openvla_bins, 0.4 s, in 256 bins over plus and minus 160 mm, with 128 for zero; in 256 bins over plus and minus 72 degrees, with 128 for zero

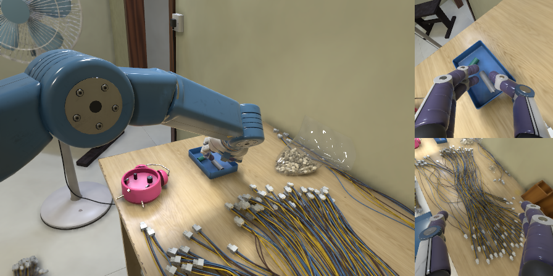R 330 234 9, 11 24 96, 99 -9 -9, 126, tips 0 -75 146, 12 74 147, -12 74 147. L 31 47 775, -18 30 94, 94 34 7, 16, tips 0 17 146, 12 -16 146, -12 -16 147. Camera 458, 5 -87 -48

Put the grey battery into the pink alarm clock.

128 128 128 128 128 128 255 128 128 128 128 128 128 128 128 128 128 138 133 128 128 128 12 128 124 128 128 132 128 128 132 128
